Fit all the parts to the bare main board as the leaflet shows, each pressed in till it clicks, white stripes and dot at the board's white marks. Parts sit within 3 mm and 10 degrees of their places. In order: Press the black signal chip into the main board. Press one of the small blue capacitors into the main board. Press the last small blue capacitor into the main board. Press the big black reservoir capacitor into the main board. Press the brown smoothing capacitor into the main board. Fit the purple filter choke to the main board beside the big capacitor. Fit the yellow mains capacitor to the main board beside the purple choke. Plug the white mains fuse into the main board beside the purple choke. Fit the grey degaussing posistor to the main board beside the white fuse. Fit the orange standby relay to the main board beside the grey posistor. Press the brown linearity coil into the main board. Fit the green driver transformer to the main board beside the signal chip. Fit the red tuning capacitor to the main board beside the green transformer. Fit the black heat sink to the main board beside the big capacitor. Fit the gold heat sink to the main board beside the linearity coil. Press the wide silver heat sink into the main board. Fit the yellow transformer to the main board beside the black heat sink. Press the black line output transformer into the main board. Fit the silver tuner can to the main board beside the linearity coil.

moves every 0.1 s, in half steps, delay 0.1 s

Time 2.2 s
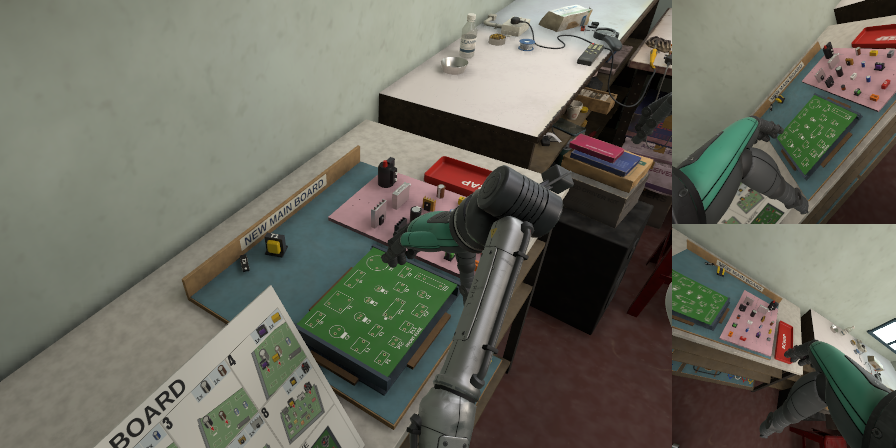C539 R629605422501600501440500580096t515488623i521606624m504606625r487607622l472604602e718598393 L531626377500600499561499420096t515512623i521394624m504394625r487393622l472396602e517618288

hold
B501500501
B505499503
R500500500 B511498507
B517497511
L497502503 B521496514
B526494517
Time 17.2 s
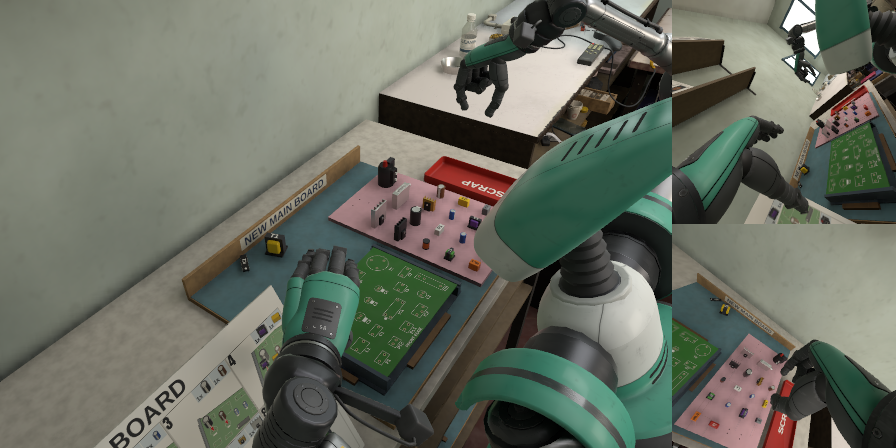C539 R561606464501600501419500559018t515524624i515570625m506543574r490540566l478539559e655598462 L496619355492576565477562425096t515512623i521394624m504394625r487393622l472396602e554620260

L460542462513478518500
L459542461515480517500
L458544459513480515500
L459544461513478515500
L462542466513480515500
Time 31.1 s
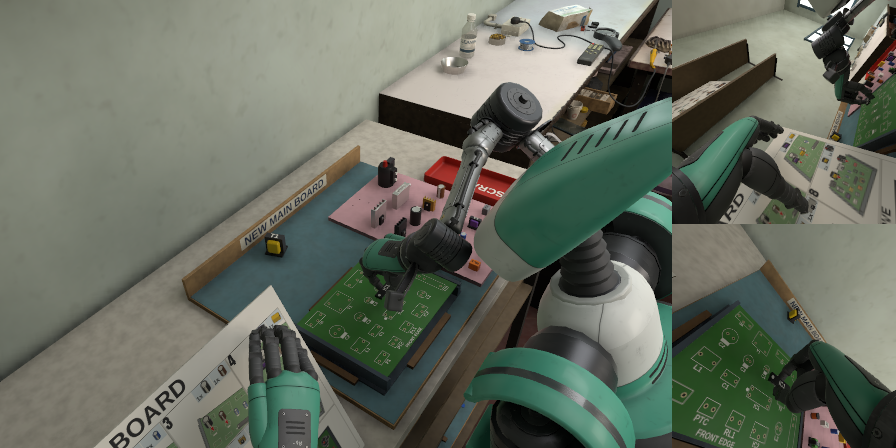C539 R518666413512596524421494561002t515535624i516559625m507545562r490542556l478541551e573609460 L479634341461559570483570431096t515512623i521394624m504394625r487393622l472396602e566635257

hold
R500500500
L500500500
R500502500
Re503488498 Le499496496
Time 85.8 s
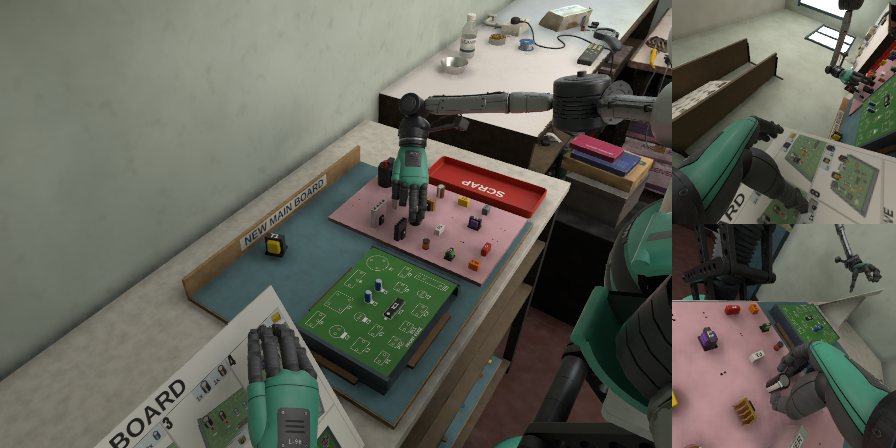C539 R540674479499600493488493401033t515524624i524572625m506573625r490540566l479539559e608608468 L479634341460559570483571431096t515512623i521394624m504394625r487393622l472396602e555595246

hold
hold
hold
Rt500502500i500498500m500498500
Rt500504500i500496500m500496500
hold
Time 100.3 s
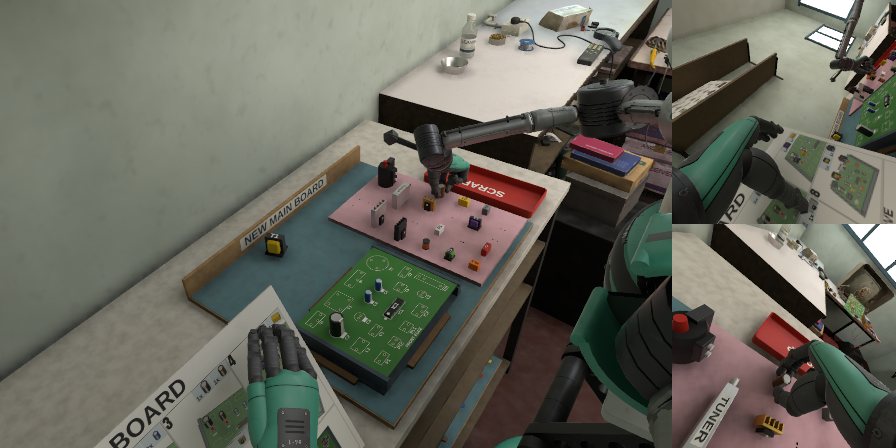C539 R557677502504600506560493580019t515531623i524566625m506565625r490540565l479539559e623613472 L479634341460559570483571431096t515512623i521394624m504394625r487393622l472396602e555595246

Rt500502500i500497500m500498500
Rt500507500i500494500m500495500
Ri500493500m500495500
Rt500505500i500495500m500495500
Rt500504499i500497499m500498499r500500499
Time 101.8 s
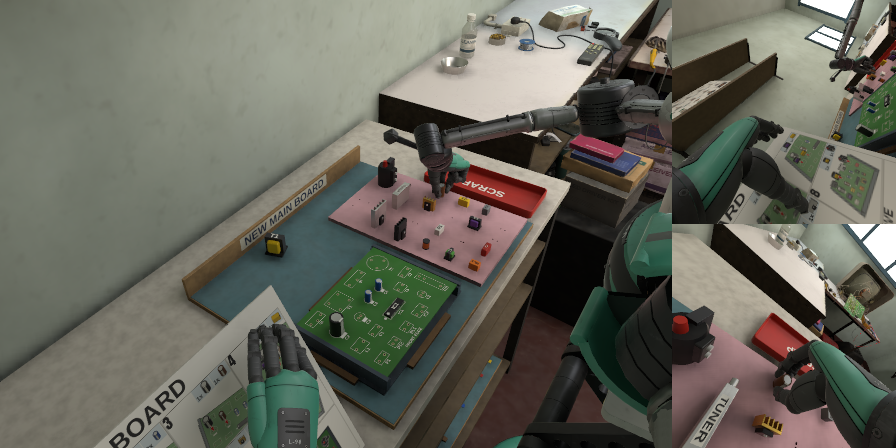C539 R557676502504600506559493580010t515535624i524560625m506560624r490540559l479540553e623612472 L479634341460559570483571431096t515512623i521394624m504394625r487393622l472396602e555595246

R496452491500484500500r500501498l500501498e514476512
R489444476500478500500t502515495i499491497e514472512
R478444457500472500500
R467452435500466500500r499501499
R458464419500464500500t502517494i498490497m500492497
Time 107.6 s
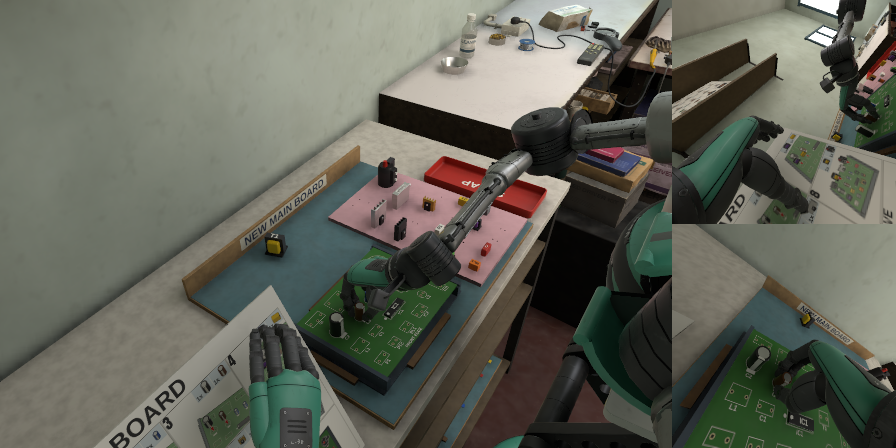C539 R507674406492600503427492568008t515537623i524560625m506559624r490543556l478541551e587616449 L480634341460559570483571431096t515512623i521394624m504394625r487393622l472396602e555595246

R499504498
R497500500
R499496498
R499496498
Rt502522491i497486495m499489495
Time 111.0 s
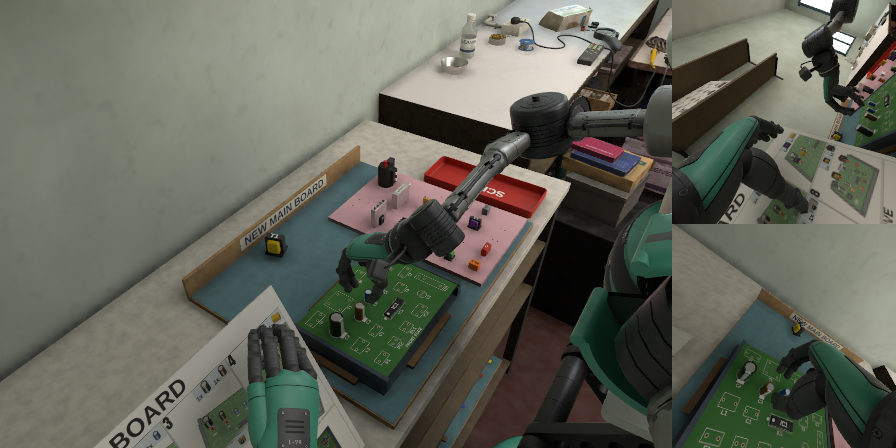C539 R507659406493600503427493568029t515525624i524569626m507569625r490540565l479539559e586609451 L479634341460559570483571431096t515512623i521394624m504394625r487393622l472396602e555595246

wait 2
Rt500499500i500501500
Rt500491502i499510502m499491494
Rt500478502i496524502m498478477
Rt500469500i493531499m499476461
Rt500471497i493525496m499487460
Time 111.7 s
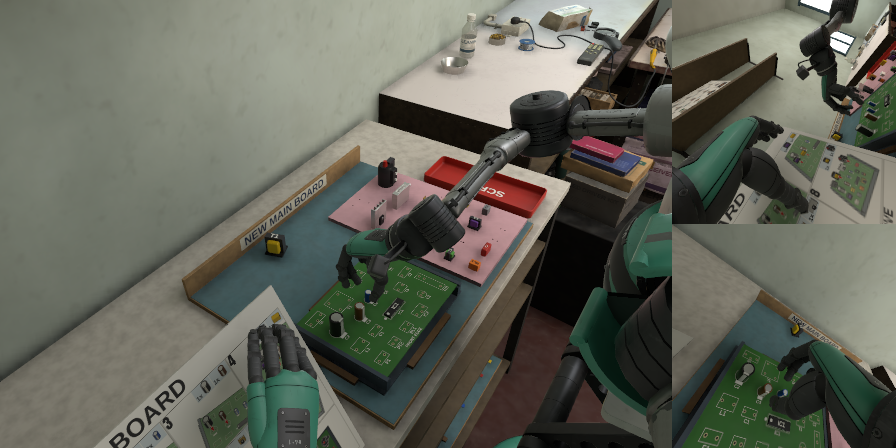C539 R507658406493600503427493568037t515517626i523580628m507558618r490540565l479539559e586608451 L479634341460559570483571431096t515512623i521394624m504394625r487393622l472396602e555595246

Ri494516496m500495474
Rm501499487
Rm501499494
hold
R502496503500498500500t500505501i499490501
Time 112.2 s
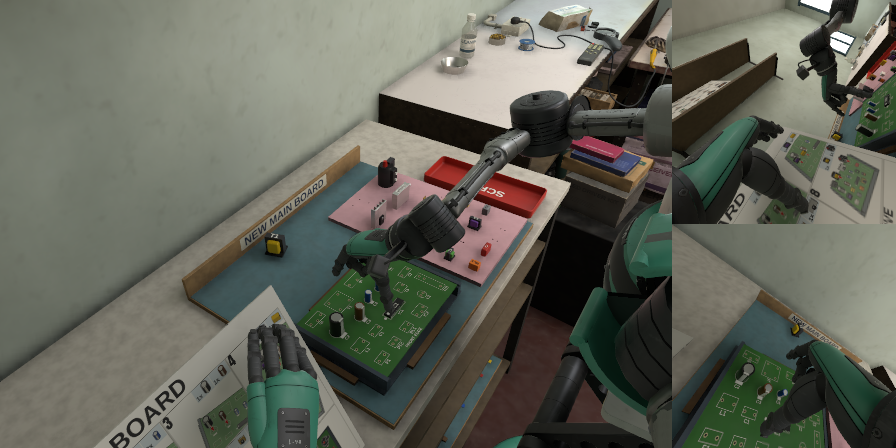C539 R507658406493600503427493568071t514488623i516605624m506544576r490540565l479539559e586608451 L479634341460559570483571431096t515512623i521394624m504394625r487393622l472396602e555595246

R508490507500494500500t500511501i499484501
R519486519500486500500t500513501i499484501
R533488535501476502500t500513500i500487500
R544492550501470502500t500512500i500486500
R553496558500464500500t500513500i500487500e587478570
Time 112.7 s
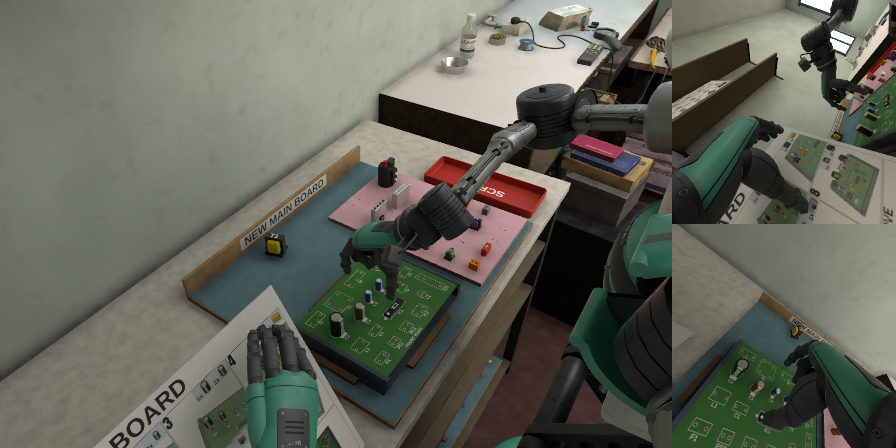C539 R510656410493600502421493560049t515501624i515588625m506544574r490540565l479539559e591607457 L479634341460559570483571431096t515512623i521394624m504394625r487393622l472396602e555595246

R558498562500462500500t500513500i500489500e600474568
R560498560501462502500t500511500i500495500e607474560
R560498560500460500500t501500500i500499500
R560500560500460500500t501508499i501489498m500500499r500500499l500500499
R560500560500462500500t501500500i500498500m499500500r500500501l500500501
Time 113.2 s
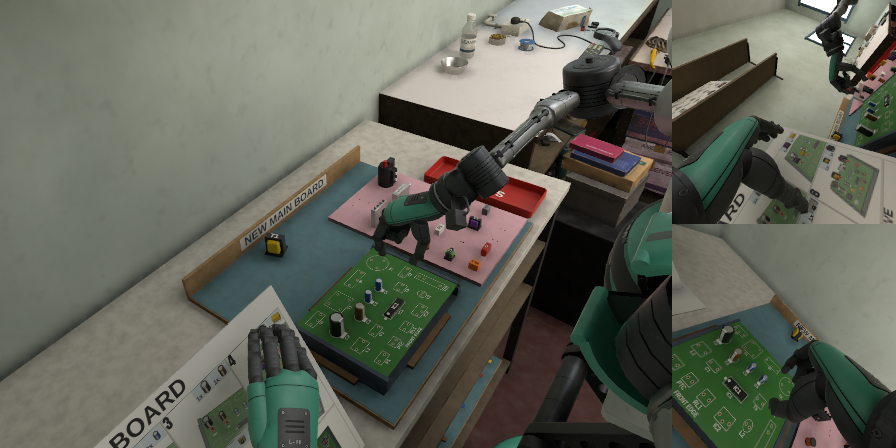C539 R525655425492600501405492531026t515517624i515574625m506544574r490540565l479539559e616601474 L479634341460559570483571431096t515512623i521394624m504394625r487393622l472396602e555595246

R560500560500462500500t500504500
R558500562501460502500t500509499i500494499m500500499r499500500l500500501
R558500562501460502500t501522495i502480494m501500497r500500497l500500497
R558500562500462500500t500502500i500499500m500500501r499500500l500500499
R557500564500462500500t499494501i499510502m500500502r500500501
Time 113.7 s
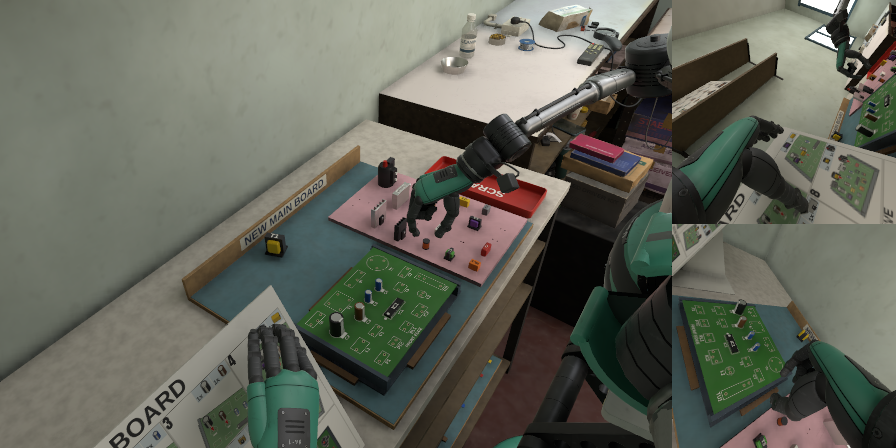C539 R540655440491600498401491496010t516528623i516562623m506543573r490540565l479539559e644594478 L479634341460559570483571431096t515512623i521394624m504394625r487393622l472396602e555595246

R557502564500462500500l500500502
R557502564500460500500
R558504562500460500500i500502500
R558506562500460500500
R557512560500460500500
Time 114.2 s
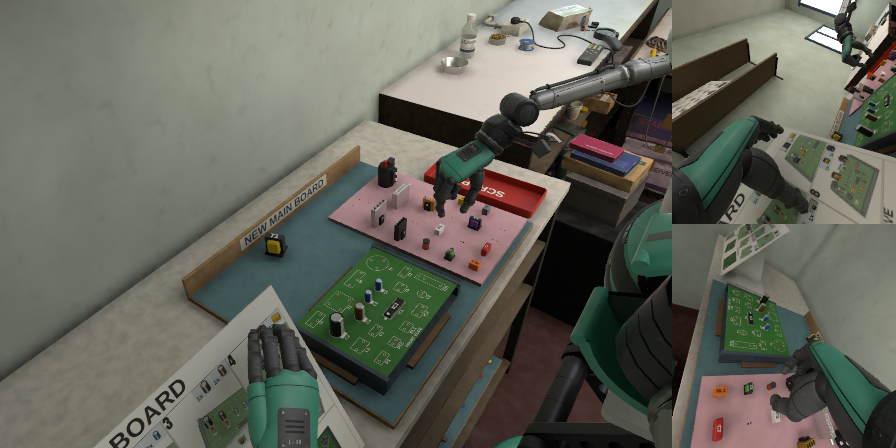C539 R556655456491600496408490462021t515522624i515572625m506543574r490540566l479539560e662590474 L479634341460559570483571431096t515512623i521394624m504394625r487393622l472396602e555595246

R556520558500460500500
R552532554500460500500
R544542547500460500500
R533548535500464500500e474510509
R521550522500470500500e468508511
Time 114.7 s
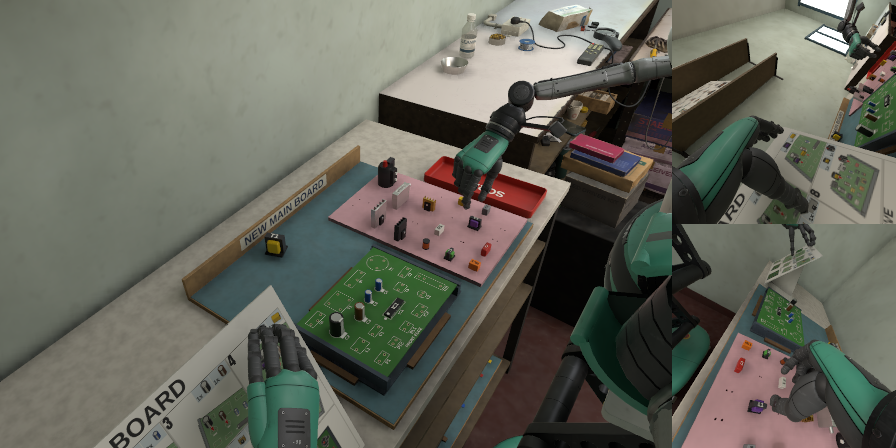C539 R569662470492599493427489433021t515522624i515572625m506543574r490540566l479539560e665591473 L479634341460559570483571431096t515512623i521394624m504394625r487393622l472396602e555595246

R511544512502478499500
R505534504502488499500
R500520500500494500500
hold
hold
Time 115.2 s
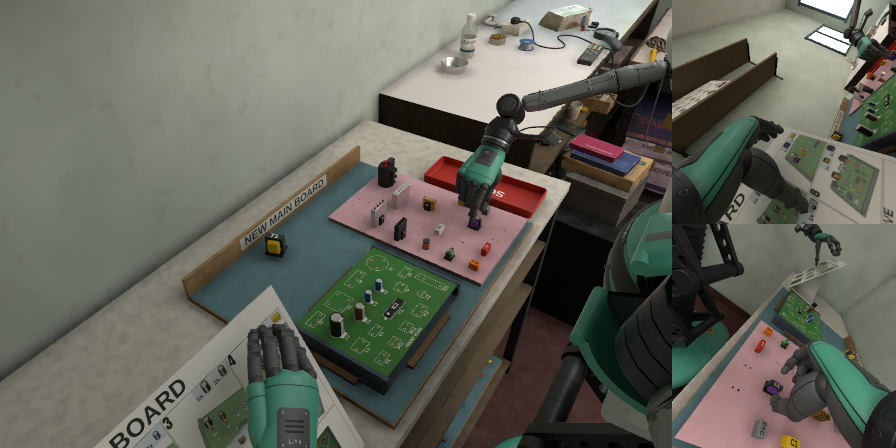C539 R572671473493599491439489422021t515522624i515572625m506543574r490540566l479539560e659593475 L479634341460559570483571431096t515512623i521394624m504394625r487393622l472396602e555595246

hold
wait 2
R500512500502500499500t501501500
R497522500502498499500t501509499i501492499m500500499r500500499l500500499
R497526500t501502500i500499500m499500500r500500499l501500500
R497520500t500507499i500494499m500500499l500500499
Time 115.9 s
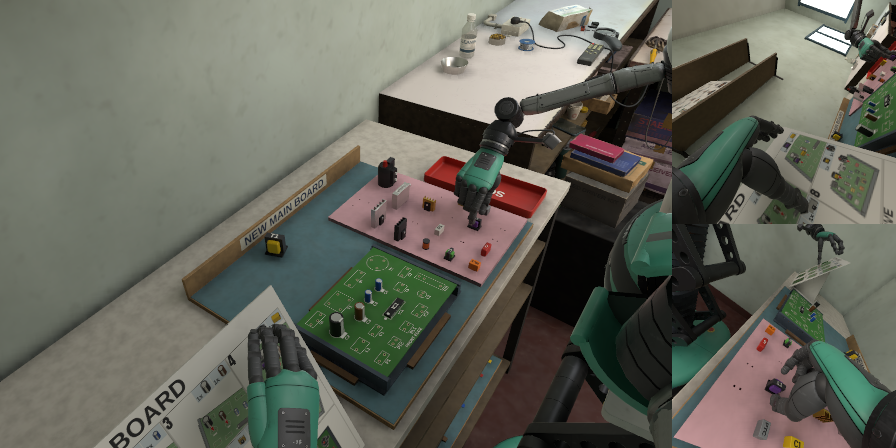C539 R572674473494599492440490421019t515524624i515571625m506543574r490540566l478539560e658594475 L479634341460559570483571431096t515512623i521394624m504394625r487393622l472396602e555595246

Rt499497501i499502501m500500501r500500501l501500500
R502502499
Rt500496501
hold
R500500500t500504500i500496500
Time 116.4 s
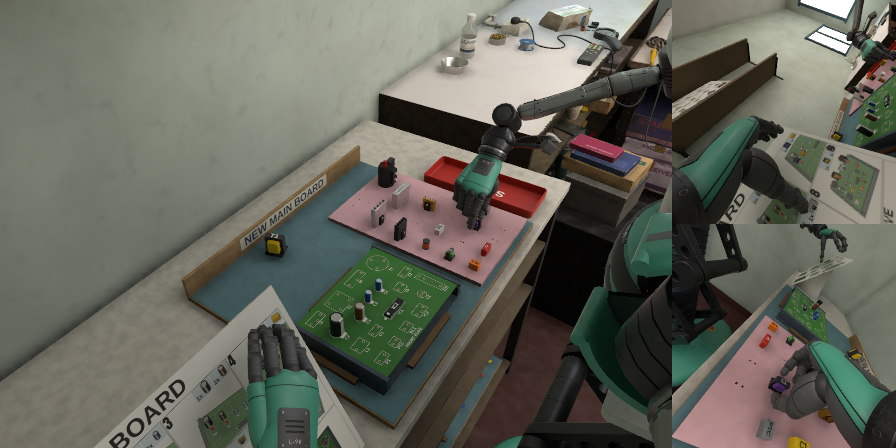C539 R572677473494599492440490421017t515524625i515570626m506543575r490540566l479539559e657595475 L479634341460559570483571431096t515512623i521394624m504394625r487393622l472396602e555595246

Rt500506500i500494500
Rt500506500i500493500
Rt500503500
Rt501506498i501493498m500500499r500500499
Rt500502500i500498500
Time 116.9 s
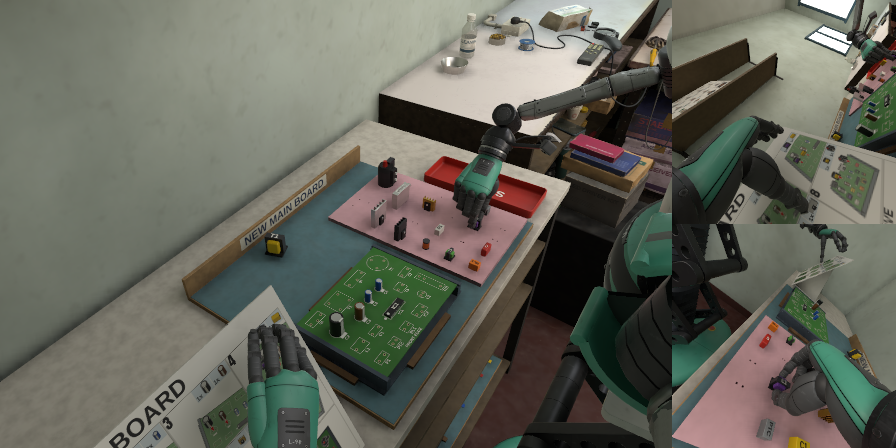C539 R572677473494599492440490421009t515530625i515564626m506543575r490540566l479539559e657595475 L479634341460559570483571431096t515512623i521394624m504394625r487393622l472396602e555595246

Rt500505499i501493499
Rt501511497i502488496m500500497r500500497l500500498
Rt501517494i503482493
Rt501512496i502488495m500500497r500500497l501500497
Rt501508498i501492498m500500497r500500497
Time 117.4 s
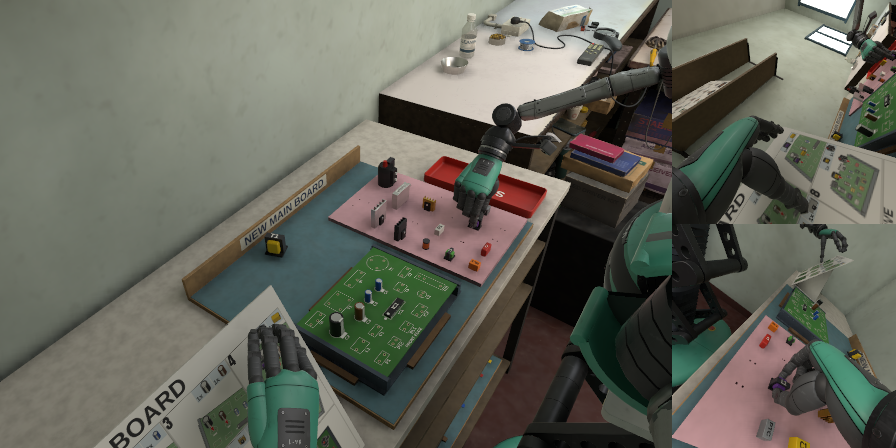C539 R572677473494599492440490421005t515532624i516560625m506543572r490540564l479539558e657595475 L479634341460559570483571431096t515512623i521394624m504394625r487393622l472396602e555595246

R500498500t501510497i501491497m500500497r500500497l501500498
R500490500t501517494i502484494m500500497r500500497l500500498
R499478498500502500500t502520493i503481492m500500497r500500497l500500498
R495464494500508500500t502520493i504480492m500500497l500500498
R489456486500518500500m500500497r500501497l500501498
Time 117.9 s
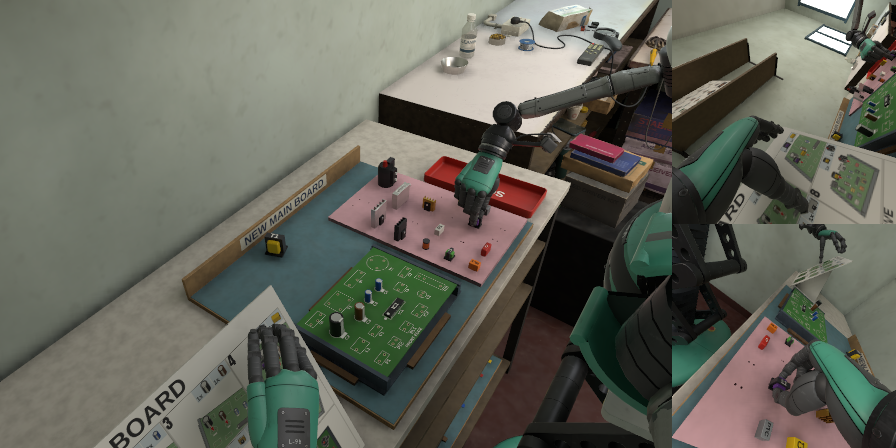C539 R572675473494599492439490421004t515533624i516560625m506544568r490540560l479539554e658594475 L479634341460559570483571431096t515512623i521394624m504394625r487393622l472396602e555595246

R476456468500526500500t502520493m500500497l500501498
R460460450500532500500
R450470435500536500500
R442480428501540502500t504520493m500501499r499501499l500501499
R440490422501540502500
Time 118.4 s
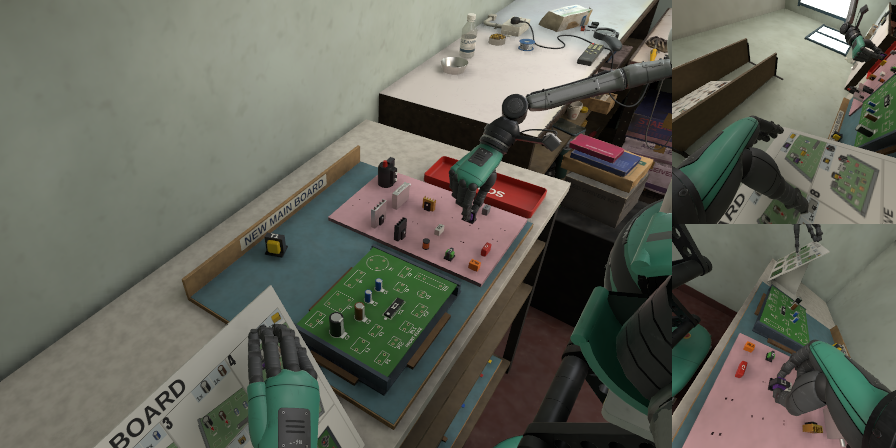C539 R564665463492600494423490437004t514533624i519559625m506544564r490541557l479540552e662591474 L479634341460559570483571431096t515512623i521394624m504394625r487393622l472396602e555595246

R439494421498540501500e464498512
R441496424498538501500r500502499l500501499
R444498424500538500500e446516510
R444500424501538502500e440534507
R440500422500540503500t505520492e425544503
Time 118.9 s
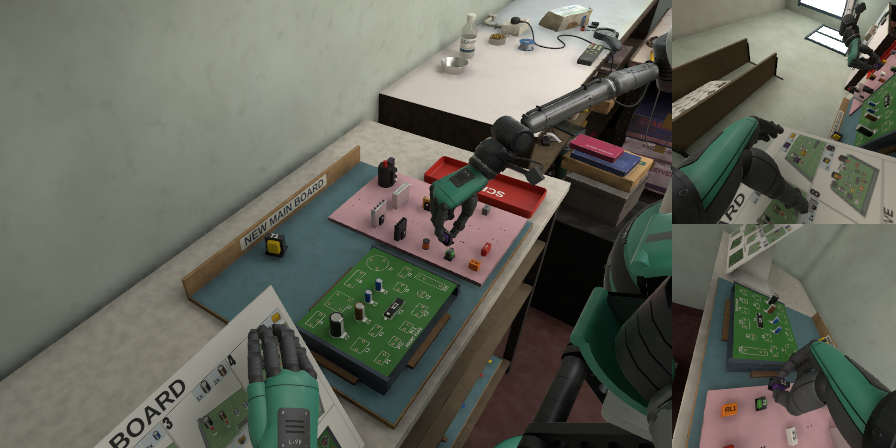C539 R549664444491600497406491467004t515533624i519559625m506545563r490543556l478542551e652593477 L479634341460559570483571431096t515512623i521394624m504394625r487393622l472396602e555595246

R437500422500540503500
R436500423500542500500
R437500425500544500500
R439500424501544502500e383552467
R437500422503542500500e377546454
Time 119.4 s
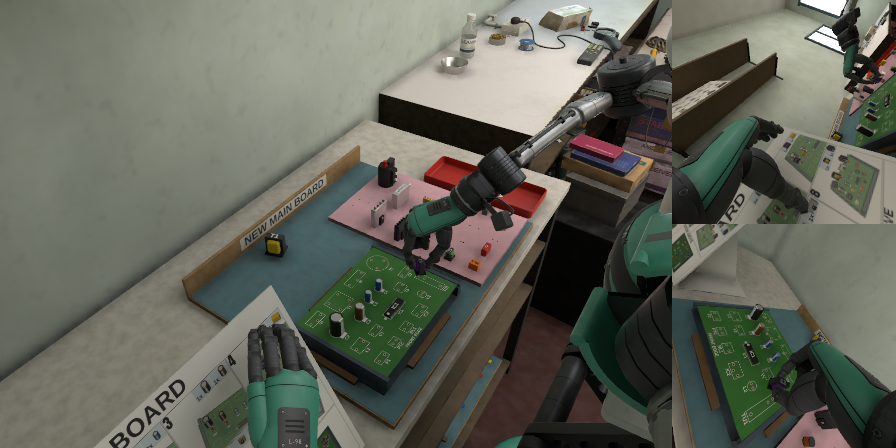C539 R535664427490600500400490499004t517533624i519560625m506545563r490543556l478542550e629605475 L479634341460559570483571431096t515512623i521394624m504394625r487393622l472396602e555595246

R437502422502542499500e376544440
R439502424502542499500e383542425
R439502424502542499500e390536415
R441504427502538499500e401528409
R446506430502536499500e414522407
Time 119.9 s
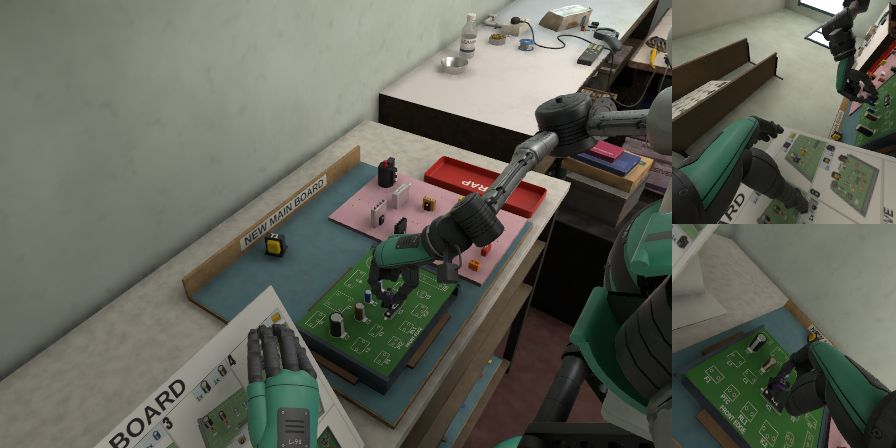C539 R517664405491599504408490538004t517533623i519560625m506545563r490543556l478542550e599616459 L479634341460559570483571431096t515512623i521394624m504394625r487393622l472396602e555595246

R454508442500532500500t504520493e431516414
R462508451500526500500
R477514469501518502500
R491516484
R498514497500504500500
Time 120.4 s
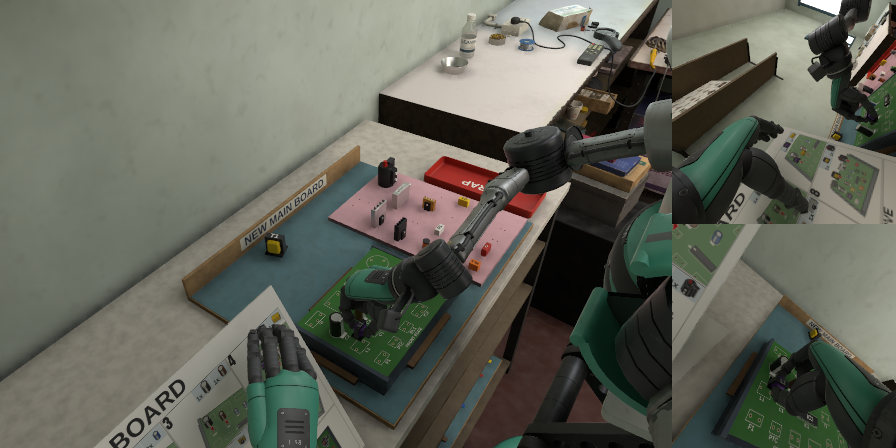C539 R506666391492599507421490560005t518533624i519560625m506545563r490543556l478542550e583620439 L479634341460559570483571431096t515512623i521394624m504394625r487393622l472396602e555595246

hold
R501500502500500500500
hold
hold
R500504500500500497500
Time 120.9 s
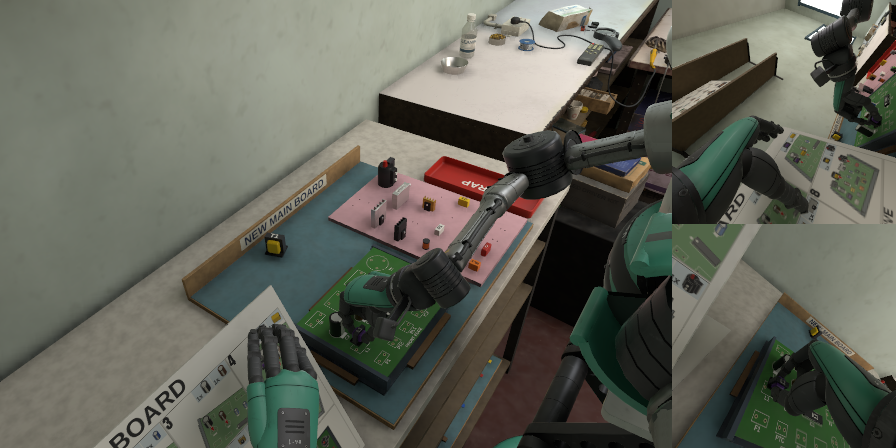C539 R505668391492599507422490562005t518533624i519560625m506545563r490543556l478542550e583621438 L479634341460559570483571431096t515512623i521394624m504394625r487393622l472396602e555595246

R501508502502500496500
R501510502502500493500
R501510502502500493500
R501508502502500496500
R500506500
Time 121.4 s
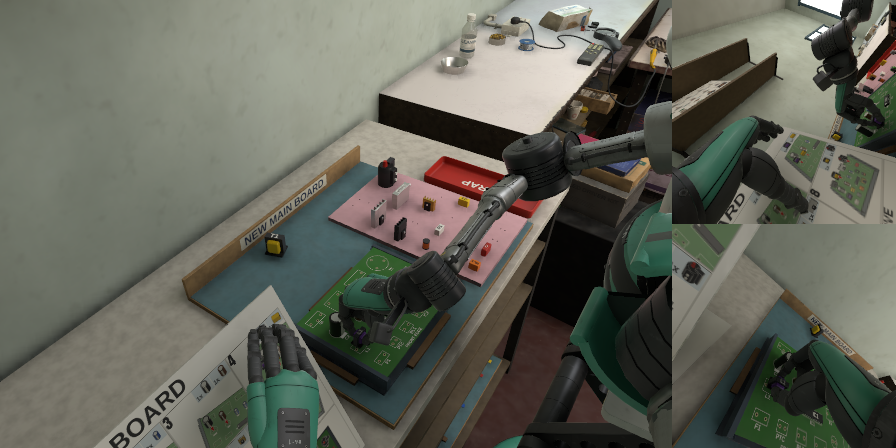C539 R506670391496600508422492562005t518533624i519560625m506545563r490543556l478542550e582621437 L479634341460559570483571431096t515512623i521394624m504394625r487393622l472396602e555595246

R500504500
hold
hold
R500500500
hold
hold
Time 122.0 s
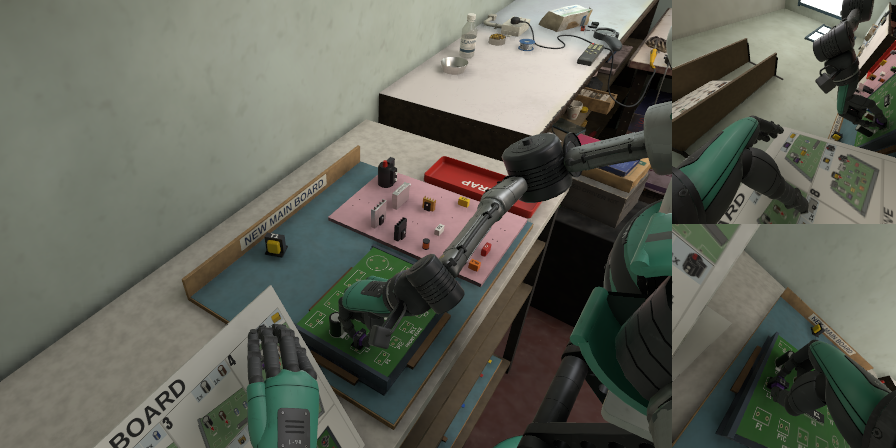C539 R506671391497600509422492562005t518533624i519560625m506545563r490543556l478542550e582621437 L479634341460559570483571431096t515512623i521394624m504394625r487393622l472396602e555595246

hold
R500506500t504525490i502476489
R500512500t504526489i502475488
R500514500t504527489
R501516502i505476489
R501520502
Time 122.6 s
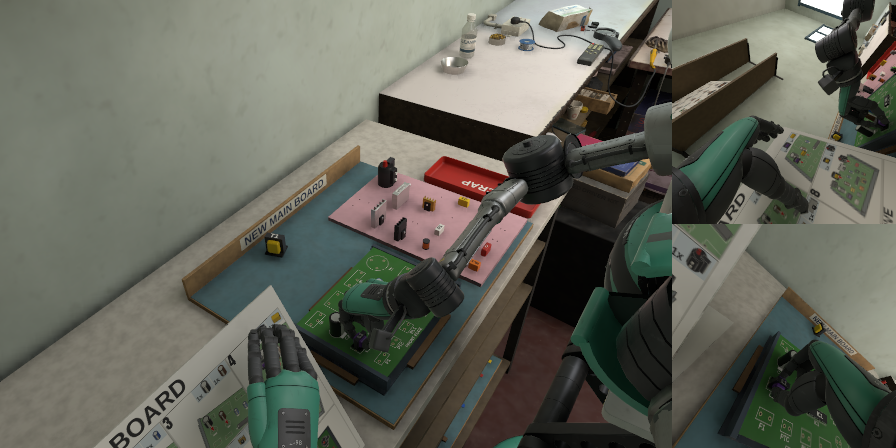C539 R506672391496600509421492561004t517533624i516559625m507545563r490543556l478542550e583622436 L479634341460559570483571431096t515512623i521394624m504394625r487393622l472396602e555595246

R502524503
R501524504
R501522504t501526490i505474489
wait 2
R501514504
R501506504
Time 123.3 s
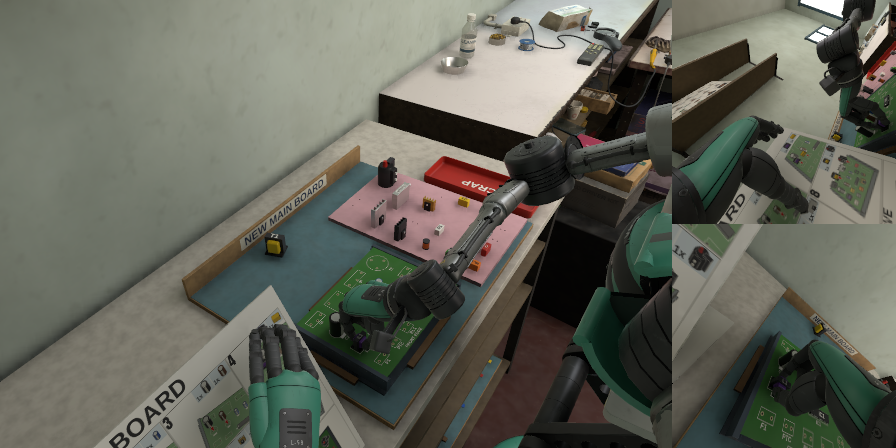C539 R505673391496600509421491561004t516533623i516560625m507545563r490543556l478542550e583622436 L480634341460559570483571431096t515512623i521394624m504394625r487393622l472396602e555595246

R501500504
R502498503
R502498503
hold
hold
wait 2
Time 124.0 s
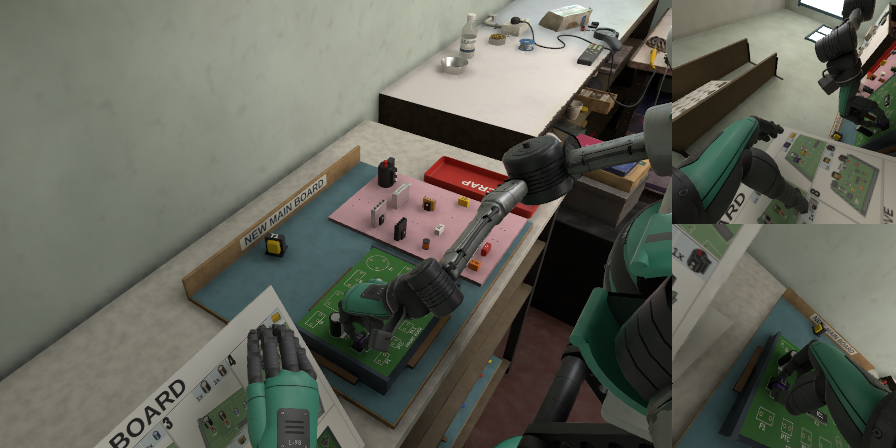C539 R505672391497600509421492561005t517533624i516560625m507545563r490543556l478542550e583622436 L479634341460559570483571431096t515512623i521394624m504394625r487393622l472396602e555595246

Rt500514495i502486495
R502502503t500501500i500499500
Rt500499500i500501500
R502504503t500499500i500502500
Rt500498500i500502500
R503500500t500498500i500502500
R502496499t499494500i500506500m500500502r500498504l500498503
R502494499t499495500m500499507r500499504l500499503
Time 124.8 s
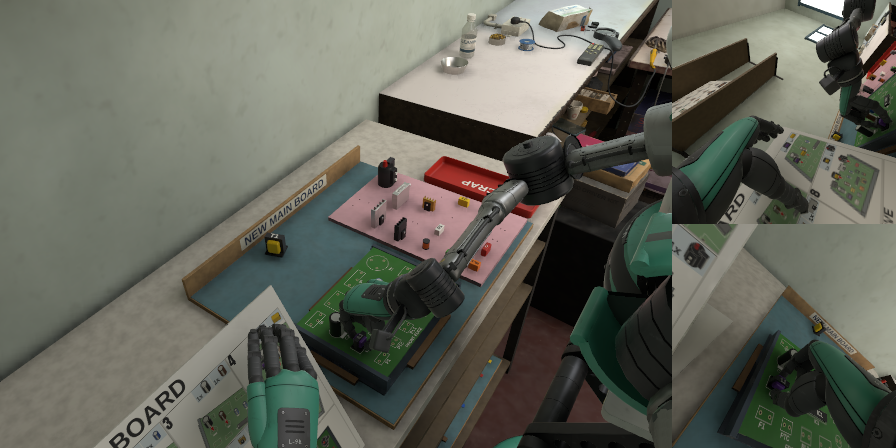C539 R506673391497600509422492562009t517530624i516563626m507545563r490543556l478542551e583622436 L479634341460559570483571431096t515512623i521394624m504394625r487393622l472396602e555595246

R500488500t499497500m500500505r500498507l501498506e495490504
R501480502t499499500m500500503l501499503
R505470506500496500500t499500500m500499504r500500504l501498503
R509464516500490500500r500500502l501499503
R522470536500482500500m500499504r500500502
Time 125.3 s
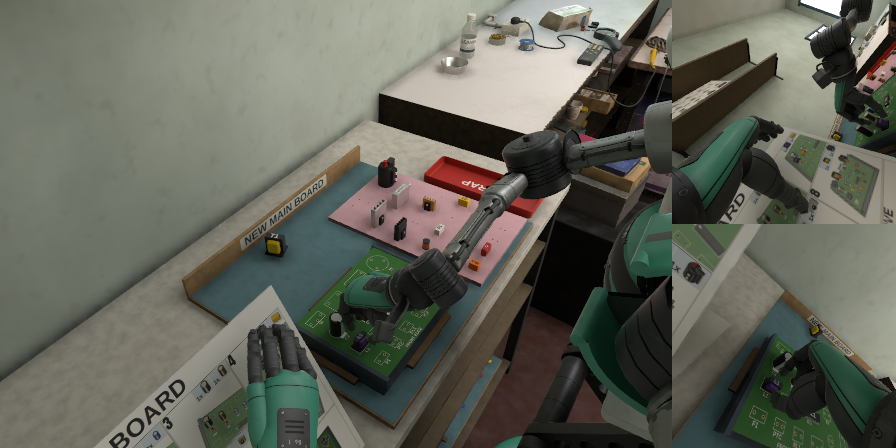C539 R507668392497600509420492560016t515525624i516568626m507543570r490541563l479539556e583620438 L479634341460559570483571431096t515512623i521394624m504394625r487393622l472396602e555595246

R536478555500476500500r500500502
R546486573498470501500m500501502r500500502l500500501e569480593
R552492584498466501500r500499501e588472599
R556498590500462500500e604470594
R558498592500462500500e616466586
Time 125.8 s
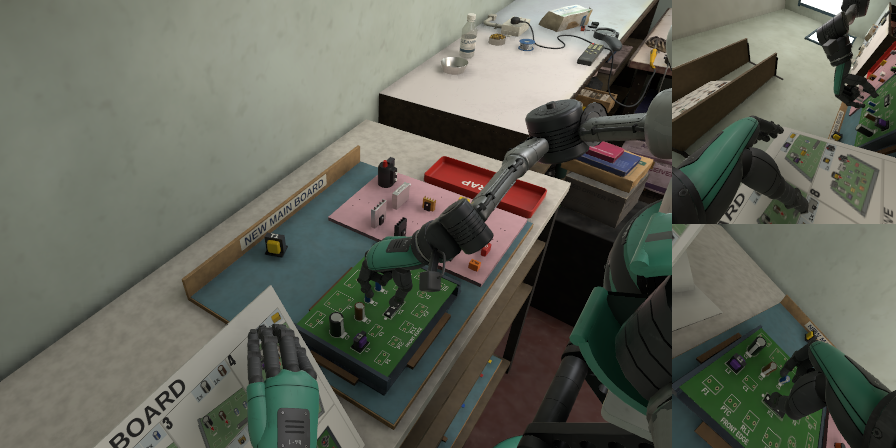C539 R517663408494600507408491538016t515525624i516568626m507543574r490540566l479539559e596616457 L479634341460559570483571431096t515512623i521394624m504394625r487393622l472396602e555595246

R558500592497462500500e621462573
R556500593497462500500e624458560
R557500594497460500500e622452544
R557502594499460498500e617450531
R558502592499462498500e605450517
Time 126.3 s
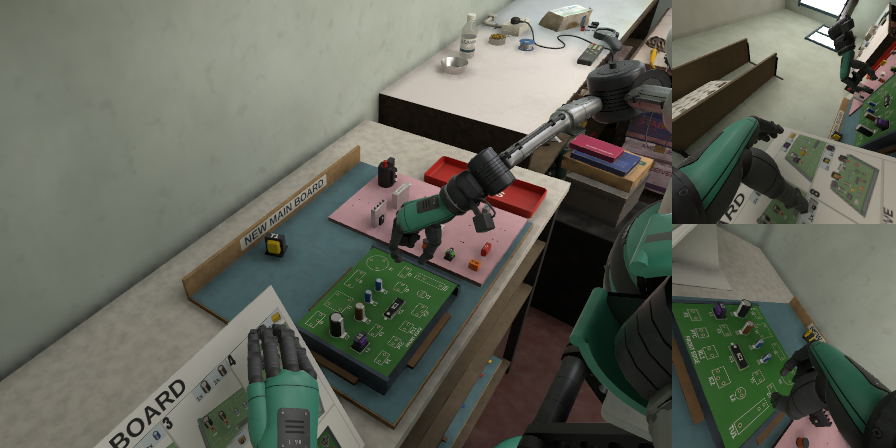C539 R532663432492600504400492504016t515525624i516568626m507544574r490540566l479539559e627606475 L479634341460559570483571431096t515512623i521394624m504394625r487393622l472396602e555595246

R556502593499462498500
R557502594497462500500
R556500596497462500500
R556502596499462498500
R556502596499462498500
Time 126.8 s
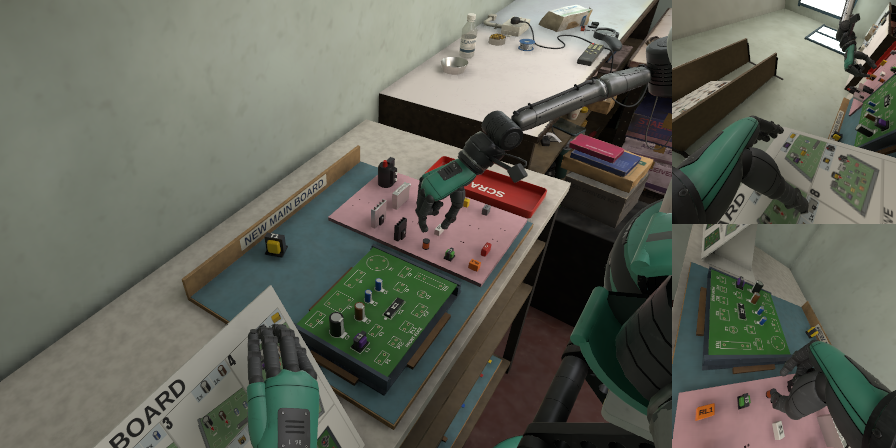C539 R546664453492600500404492474016t515525624i516568626m507544574r490540566l479539559e651594477 L479634341460559570483571431096t515512623i521394624m504394625r487393622l472396602e555595246

R556502596499462498500
R556502593499460498500
R555504588499460498500
R553508585499462498500
R547514577499466498500
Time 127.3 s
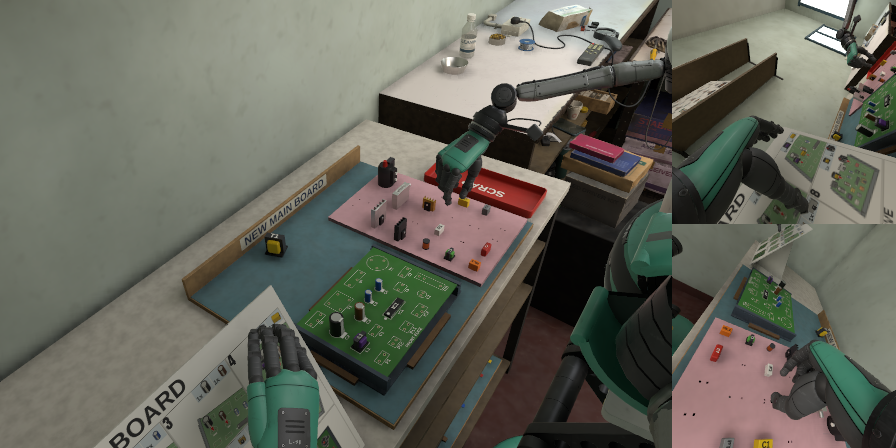C539 R562664479493600497420492441016t515525624i516568626m507544574r490540566l479539559e658594475 L479634341460559570483571431096t515512623i521394624m504394625r487393622l472396602e555595246

R540522565499470498500
R530528547499474498500e468510507
R521530535500480497500e469508505
R510528520502488499500
R505526506502492499500
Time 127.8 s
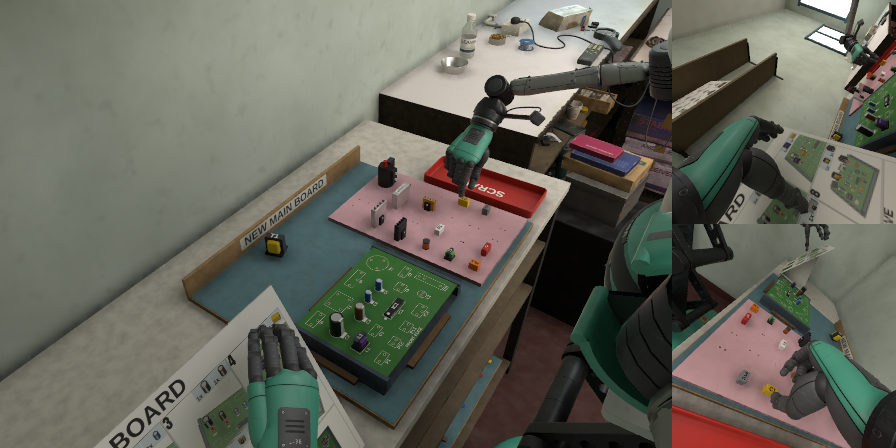C539 R570670493495600494435492424016t515525624i516568626m507544574r490540566l479539559e652596476 L479634341460559570483571431096t515512623i521394624m504394625r487393622l472396602e555595246

hold
R500504500
hold
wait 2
R499510498t500502500i500497500
R499520498t500507499i500492498m500500499r500501499l500501499
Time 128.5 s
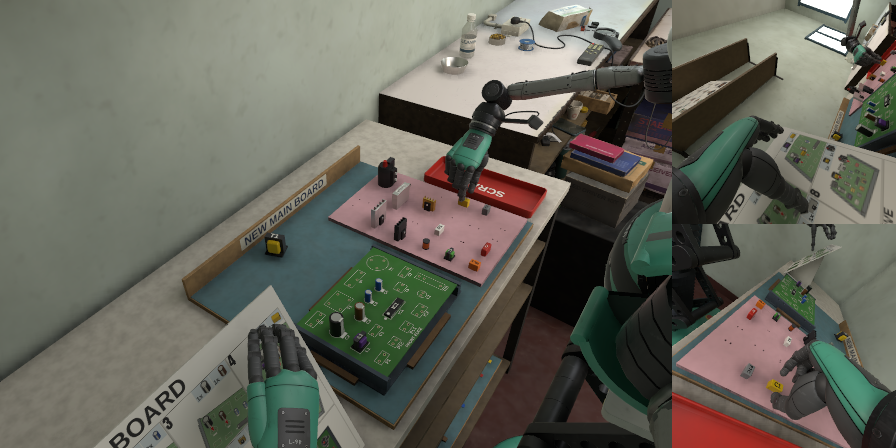C539 R570673493495600495437493423016t515525624i516568626m507544574r490540566l479539559e650598476 L479634341460559570483571431096t515512623i521394624m504394625r487393622l472396602e555595246

R500522497t500503499i500497499m499500500r500501500l500501500
R502518499t500499500i500501500l500500501
R500510500m500500501r500500501
Ri499503501
hold
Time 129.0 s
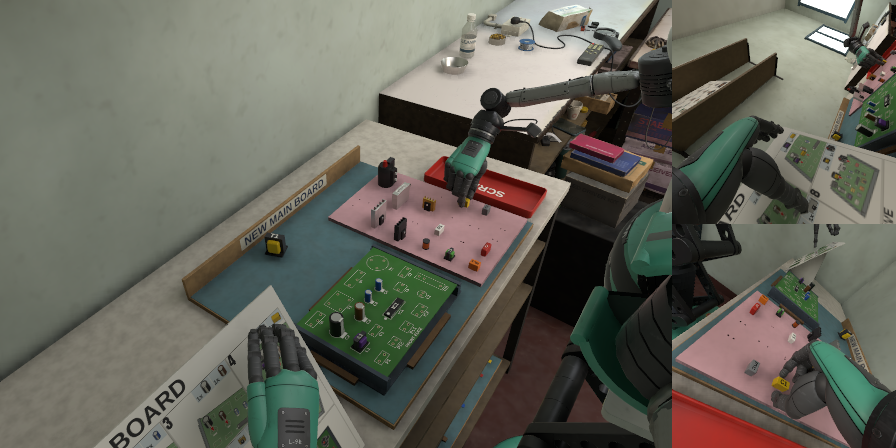C539 R570677493495600495437493423013t515527624i516566625m506544574r490541566l479539560e649599476 L479634341460559570483571431096t515512623i521394624m504394625r487393622l472396602e555595246

hold
Rt500502500i500497500
Rt500504500i500494500
hold
Rt500504500i501494500
hold
Rt500503501
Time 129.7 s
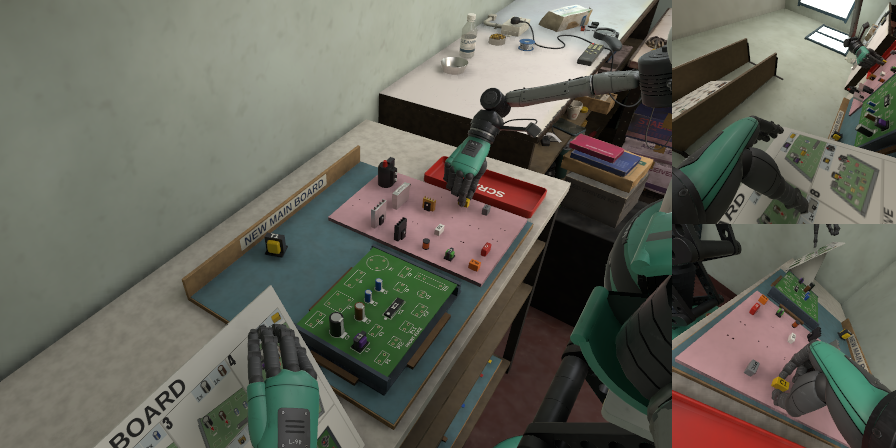C539 R570677493495600495437493423007t515530624i515561626m507544574r490541566l479539560e649599476 L479634341460559570483571431096t515512623i521394624m504394625r487393622l472396602e555595246

Rt500503501i500499500
Rt500501500i500497499
Rt500502500i499500500
hold
Rt500503499
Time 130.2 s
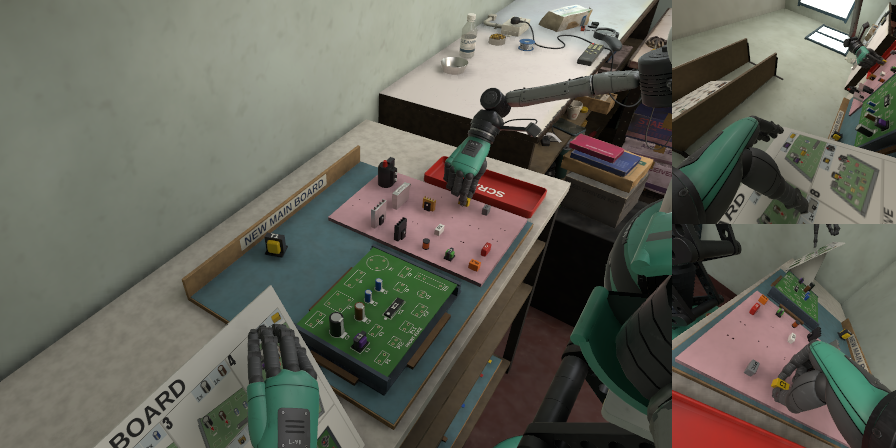C539 R570677493495600495437493423003t515533625i516558625m507544574r490541566l479539560e649599476 L479634341460559570483571431096t515512623i521394624m504394625r487393622l472396602e555595246

hold
Rt499502499
Ri500499499
Ri500498499
hold
